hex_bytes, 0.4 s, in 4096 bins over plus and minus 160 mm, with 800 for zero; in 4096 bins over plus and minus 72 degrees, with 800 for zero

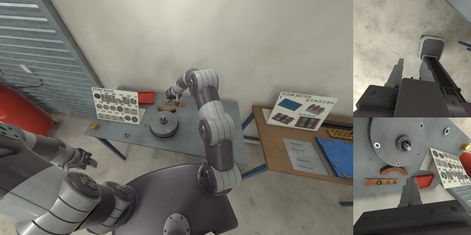R -63 614 604, -45 87 22, -86 -36 -36, 0. L -430 608 154, 0 100 1, 98 0 19, 40. Base. Camera 928, 0 80 59, 100 0 0

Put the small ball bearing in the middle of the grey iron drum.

7D87DF81B7FF803802FF483280C8078047FE80192AC8F7A28E7
